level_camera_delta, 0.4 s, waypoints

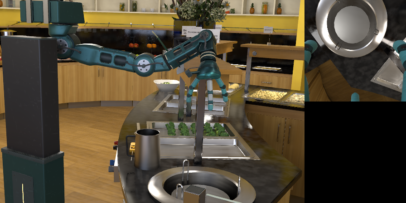R 226 307 1440, 5 100 3, 4 -3 100, 148, tips 0 -84 153, 73 42 153, -73 42 153. Camera 1568, 1 21 98, 100 -3 0

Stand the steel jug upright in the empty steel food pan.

R434569536497445485500
